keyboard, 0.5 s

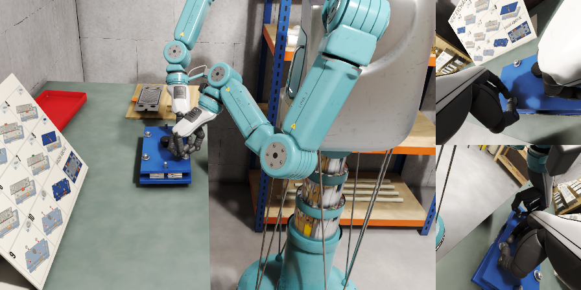R -71 575 1087, 0 100 0, 8 0 -100, 2, tips 19 35 107, 18 58 109, 6 45 63. L -55 575 962, 0 100 0, 77 0 64, 2, tips 18 -34 107, 19 -58 109, 7 -44 63. Base. Camera 635, 2 49 87, 100 -5 0

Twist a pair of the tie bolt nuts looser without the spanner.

R> r1 z11 thumb 0 -10 1 index -2 12 1 middle 0 0 3 L> z10 thumb -1 10 1 index -2 -11 0 middle 0 1 4
